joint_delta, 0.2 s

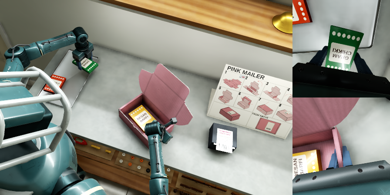R joints 48 25 -63 90 28 -76 -124, 561 -112 38, 50 0 -87, 1 -100 0, 10. L joints 54 60 -55 74 72 -88 -68, 492 467 83, 0 1 -100, 97 24 0, 74. Torso joints 422. Base. Camera 70 -401 1186, 41 37 -84, 75 -66 7

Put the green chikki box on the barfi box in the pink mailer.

R500501499502498501500499 L503475498591486467592496
